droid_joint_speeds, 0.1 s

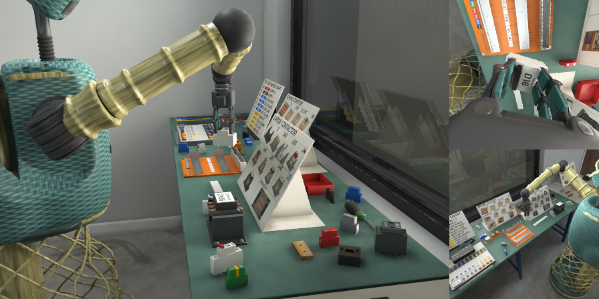R joints 119 12 69 101 116 72 22, 641 151 200, 0 -1 -100, 84 -54 0, 44. Torso joints 621. Base. Camera 147 -1382 565, 29 92 -27, 95 -31 -3

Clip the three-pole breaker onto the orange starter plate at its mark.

[-0.20, -0.39, 0.07, -0.41, -0.07, 0.03, -0.47, 0.70, 0.000, 0.000, 0.000, 0.00]
